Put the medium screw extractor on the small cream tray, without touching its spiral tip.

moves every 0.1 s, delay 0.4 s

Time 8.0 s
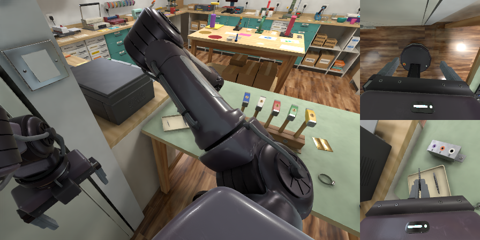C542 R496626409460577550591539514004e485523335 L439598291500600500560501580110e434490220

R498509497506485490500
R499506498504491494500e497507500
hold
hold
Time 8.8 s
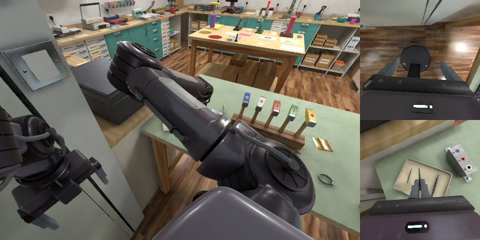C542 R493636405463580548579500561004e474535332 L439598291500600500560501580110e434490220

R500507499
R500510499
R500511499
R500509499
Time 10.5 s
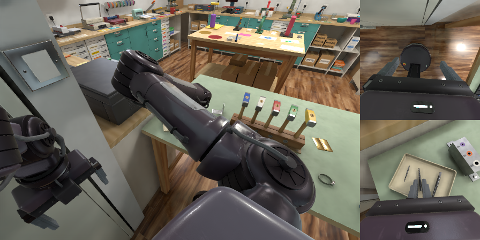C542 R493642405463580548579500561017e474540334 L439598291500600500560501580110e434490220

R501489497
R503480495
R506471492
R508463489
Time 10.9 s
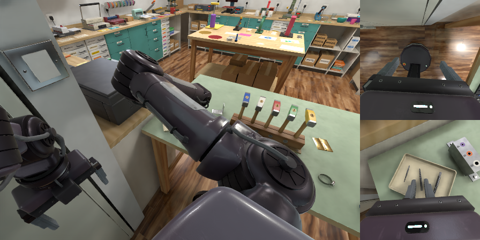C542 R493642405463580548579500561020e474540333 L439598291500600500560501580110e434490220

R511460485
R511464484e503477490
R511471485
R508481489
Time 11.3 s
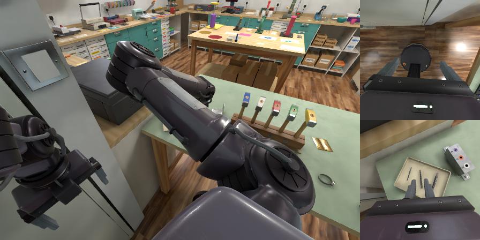C542 R495634403463580548579500561020e474535331 L439598291500600499560501580110e434490219

R503492494
R501498498
hold
hold
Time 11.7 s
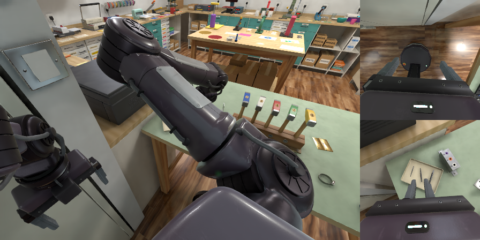C542 R500618397463579548579500561020e474525327 L439598291500600500560501580110e434490220

hold
hold
hold
R500499499
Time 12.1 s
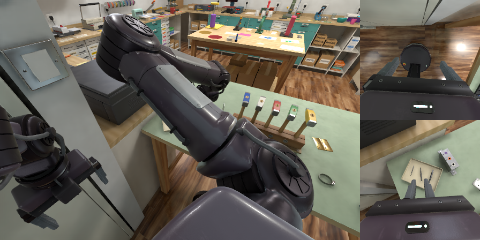C542 R500617396463580548579500561020e475524326 L439598291500600499560501580110e434490220

hold
hold
hold
hold
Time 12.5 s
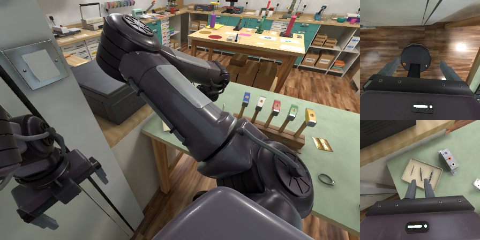C542 R500617396463580548579500561020e475524326 L439598291500600500560501580110e434490220

hold
hold
hold
hold
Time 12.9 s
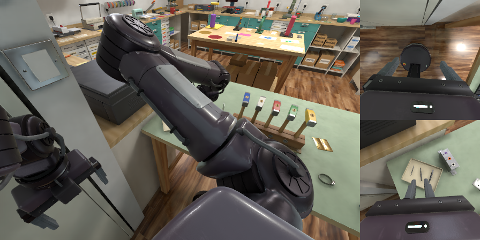C542 R500617396463580548579500561020e475523326 L439598291500600500560501580110e434490220

done
